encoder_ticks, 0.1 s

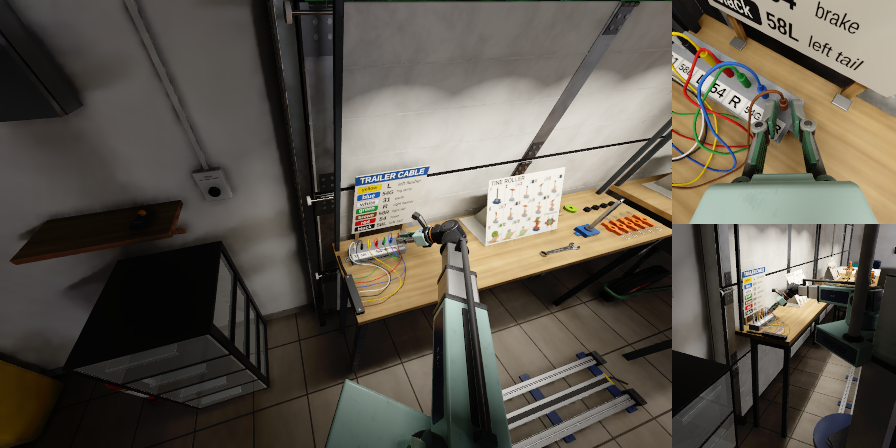R joints 0 83 89 92 47 -71 -81, 742 160 68, 25 69 -68, 94 -34 0, 19. Torso joints 614. Base. Camera 31 199 807, 66 25 -71, 35 -93 0
2044,2990,89,92,2579,1245,1123,19,614,0,0,2048

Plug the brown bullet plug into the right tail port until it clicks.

2065,3011,84,88,2579,1217,1122,19,614,0,0,2048
